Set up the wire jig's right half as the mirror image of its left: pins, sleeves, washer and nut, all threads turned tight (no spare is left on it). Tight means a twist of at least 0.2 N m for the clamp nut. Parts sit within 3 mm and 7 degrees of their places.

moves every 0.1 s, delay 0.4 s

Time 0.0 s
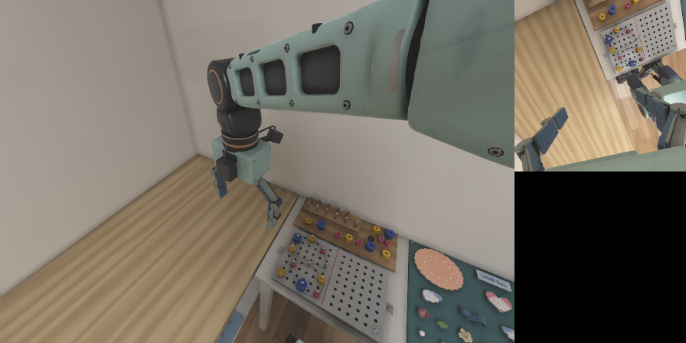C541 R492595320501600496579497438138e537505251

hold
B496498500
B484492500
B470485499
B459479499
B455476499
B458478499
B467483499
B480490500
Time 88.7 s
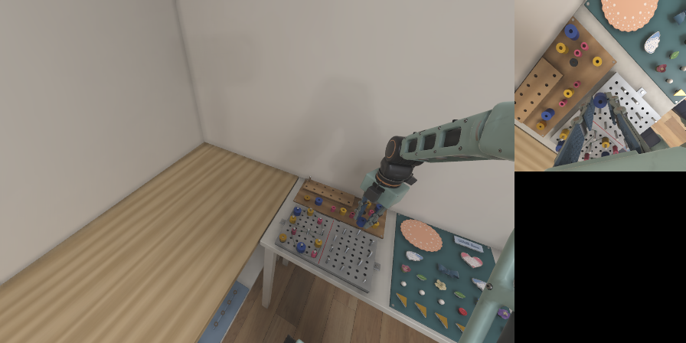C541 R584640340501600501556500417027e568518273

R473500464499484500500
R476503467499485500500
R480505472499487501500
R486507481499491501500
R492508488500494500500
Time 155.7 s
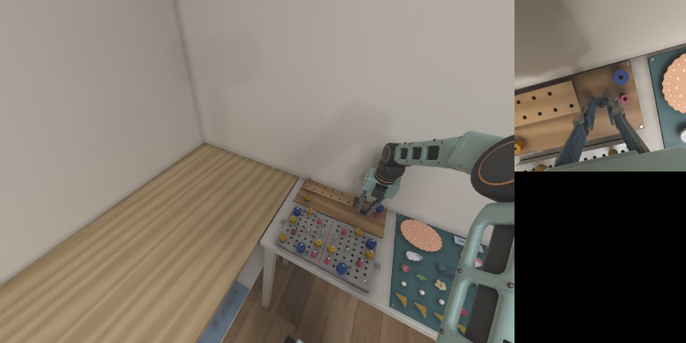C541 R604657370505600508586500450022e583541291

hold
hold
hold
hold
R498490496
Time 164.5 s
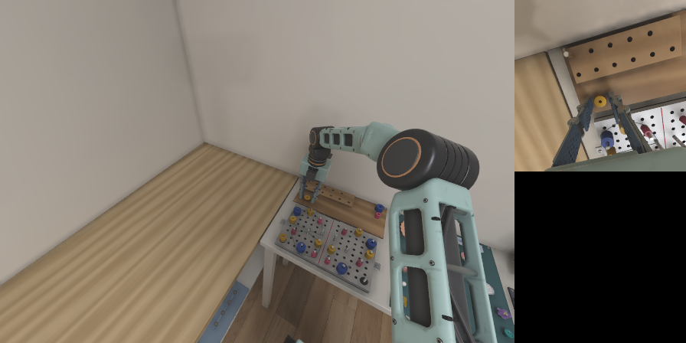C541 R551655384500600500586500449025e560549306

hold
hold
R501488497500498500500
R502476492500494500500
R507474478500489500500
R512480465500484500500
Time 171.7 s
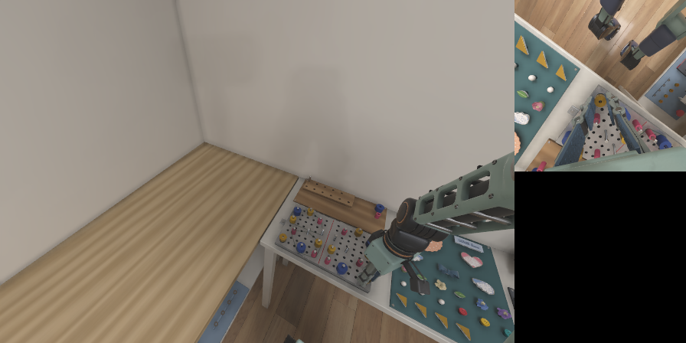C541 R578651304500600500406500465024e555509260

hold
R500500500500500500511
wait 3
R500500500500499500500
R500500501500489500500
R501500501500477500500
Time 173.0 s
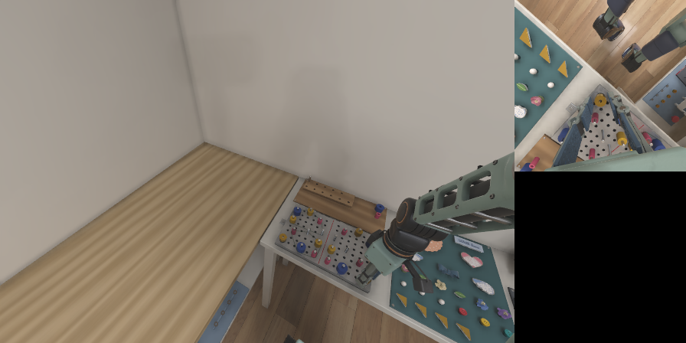C541 R578651304500600500417500444036e556509259

R500500500500448500500
R500500500500447500500
R500500500500447500500
R500500500500447500500
R500500499500447500500
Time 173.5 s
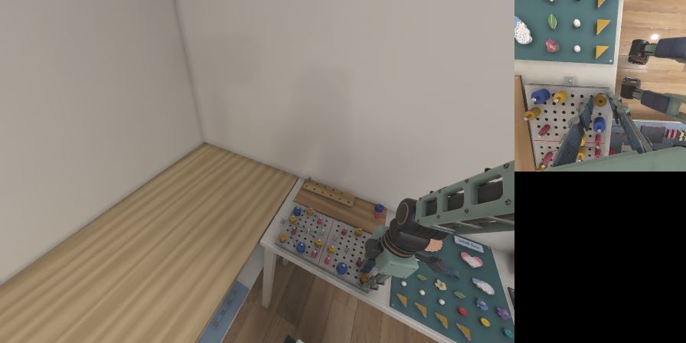C541 R578651304500600500498500400036e560509257

R500500499500448500500
R500501500500447500500e514502494
R500501500500448500500
R500500500500447500500
R500500500500447500500
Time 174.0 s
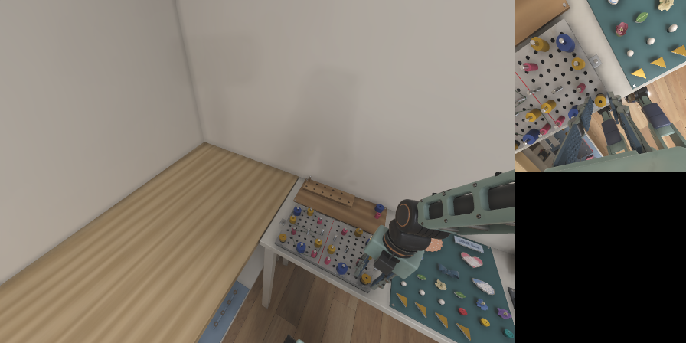C541 R578651304500600500588500453036e565509255

R500500500500448500500
R500500500500447500500
R500500500500447500500
R500500500500447500500
R501500500500448500500
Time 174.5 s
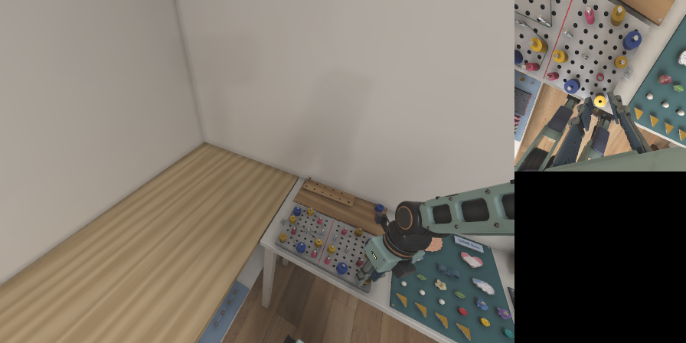C541 R578651304500600500588500548036e572510252

R500500500500448500500e519507492
R500500500501448500500
R500500500501447500500
R500500500500447500500
R500500501500447500500
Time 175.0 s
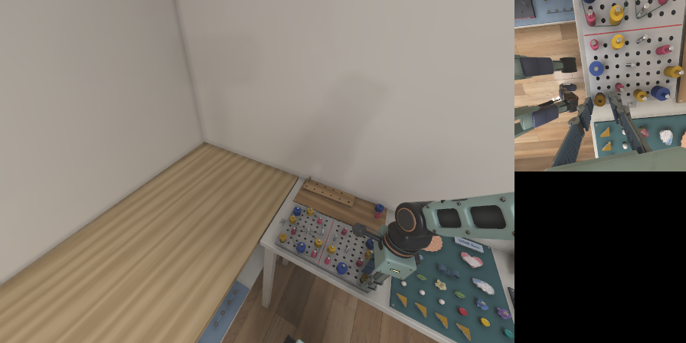C541 R578651304500600500517500599036e580513248

R501500500500448500500
R500500500500455500500
R500501500500465500500
R500501500500480500500
R500500500500493500500
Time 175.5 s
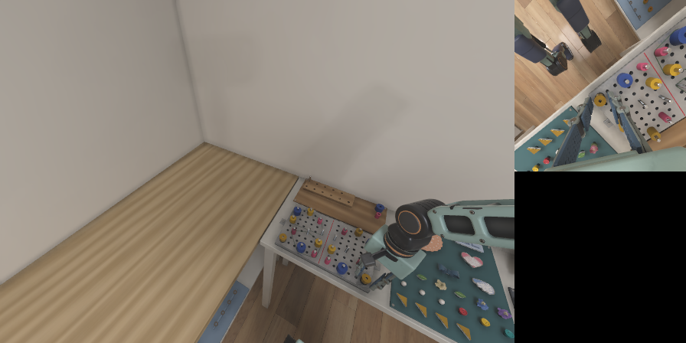C541 R578651304500600500427500568036e592519244

hold
R500500500501500500464
hold
hold
hold
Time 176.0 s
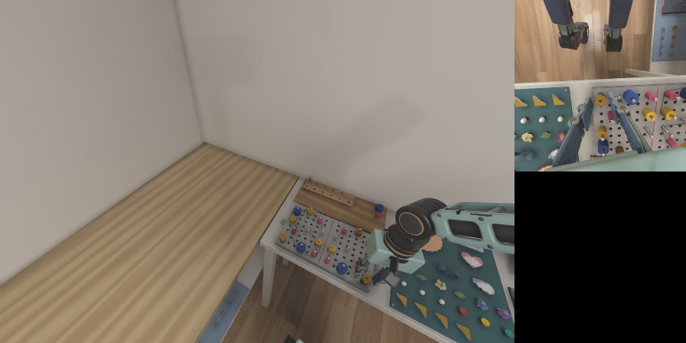C541 R578651304500600500405500530036e596521242

hold
hold
hold
hold
R501500500499513500500
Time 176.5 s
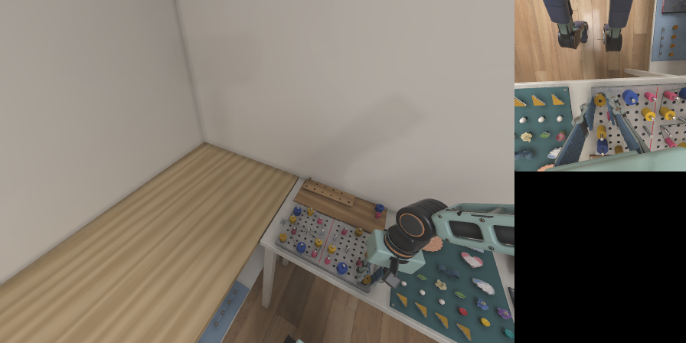C541 R578651304500600501405500530024e596521242

R501500500499527500500
R501500499500539500500
R500500499500548500500
R500500499499552500500
R500500500499554500500e480490509
R500500500499553500500
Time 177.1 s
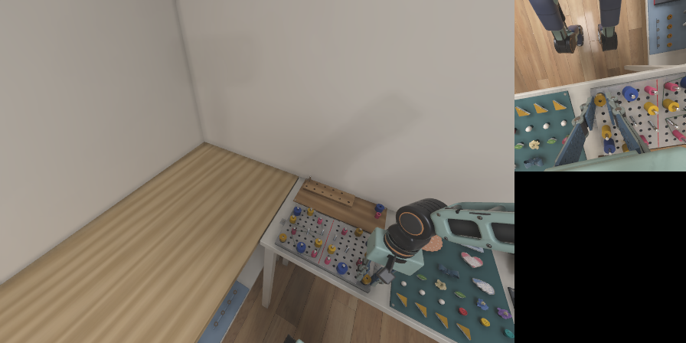C541 R578651304499600500421499561024e592518244

R500500500499553500500
R500500500499552500500
R500500500499553500500
R499500500499552500500
R499500501499553500500
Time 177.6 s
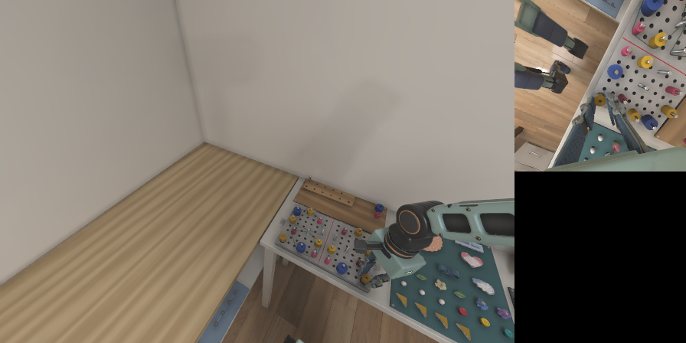C541 R578651304499600500498500600024e581513248

R500500501500552500500
R500500501500552500500
R500500501500553500500
R500500501500553500500
R500500501500552500500
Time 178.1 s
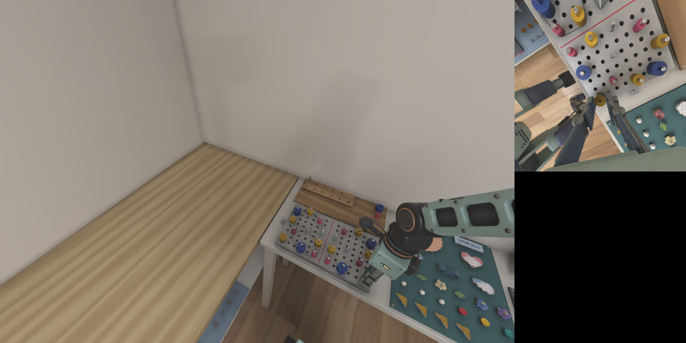C541 R578651304500600500583500556024e571510252

R500500501500553500500
R501500501500553500500e494499503
R501500501500553500500
R501500501500553500500
R501500501500552500500
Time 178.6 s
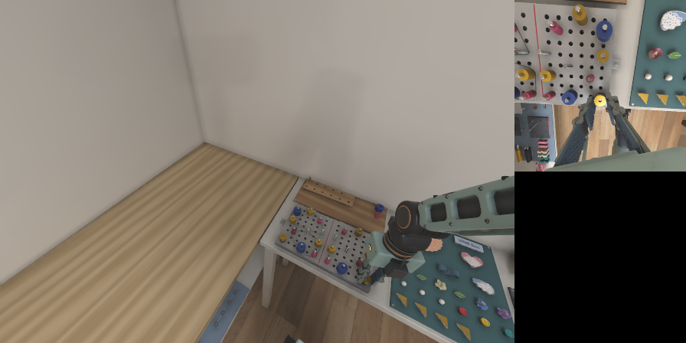C541 R578651303500600500592500462024e565509255

R501500501500553500500
R501500501500553500500
R502500501500553500500
R502500501500553500500
R502500500500553499500
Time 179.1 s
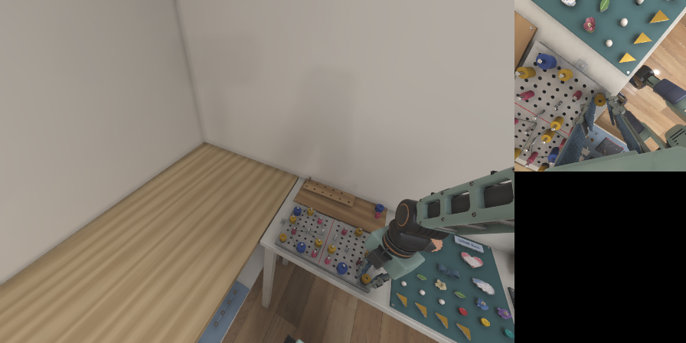C541 R577651304500600500508500400024e561509257

R501500500500551499500
R501500500500543500500
R501500500500532500500
R501500500500518500500
hold
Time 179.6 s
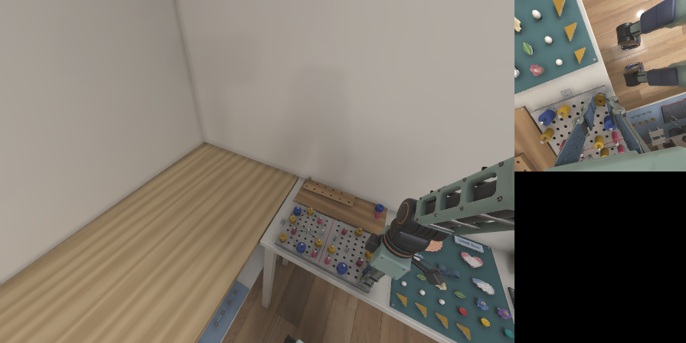C541 R577651304500600500427500431024e556509259

hold
R501500500500499500511
hold
hold
hold
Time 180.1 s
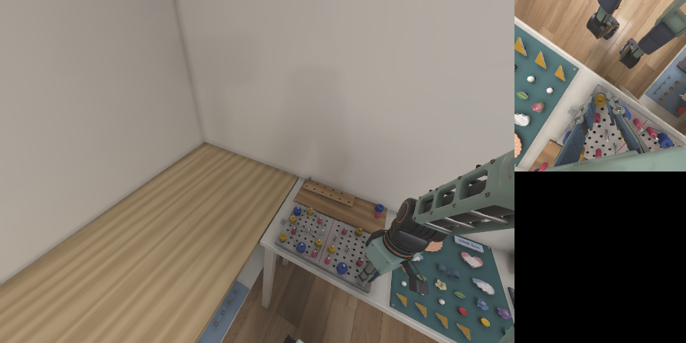C541 R578651304500600500406500466024e554509260

R500500499500498500500
R500500500500488500500
R500500500500475500500
R499500500500461500500
R500500500500452500500
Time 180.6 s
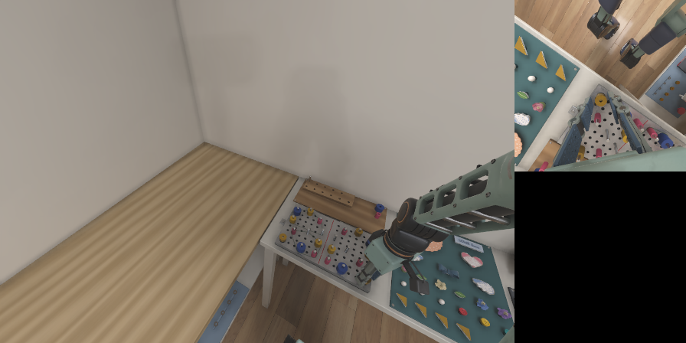C541 R578651304500600500406500465035e555509260

R500500500500448499500
R500500500500447499500e511500495
R499500500500448500500
R500500499500447500500
R500500500500448500500
